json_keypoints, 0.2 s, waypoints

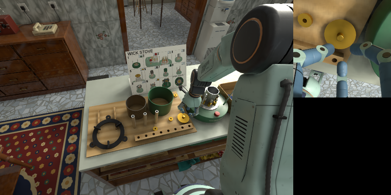R 409 -122 911, -1 0 -100, -16 -99 0, 28, tips 0 -22 146, 20 11 146, -19 11 145. Base. Head -12 50. Camera 47 194 1534, 63 -13 -77, -21 -98 0
{"arm": {"points": [410.3, -122.0, 1031.1, 413.1, -98.4, 911.0, 405.4, -146.1, 911.2], "thumb": [0.0, -22.4, 145.9], "index": [19.8, 11.3, 145.8], "middle": [-18.6, 10.6, 145.4]}, "base": [0.0, 0.0, 0.000], "head": [-0.211, 0.872]}

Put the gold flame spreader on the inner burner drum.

{"arm": {"points": [407.4, -115.4, 1013.1, 410.8, -90.1, 893.0, 402.5, -141.0, 893.2], "thumb": [0.0, -23.8, 146.2], "index": [20.7, 11.7, 146.2], "middle": [-20.4, 11.4, 145.9]}, "base": [0.0, -0.1, 0.000]}
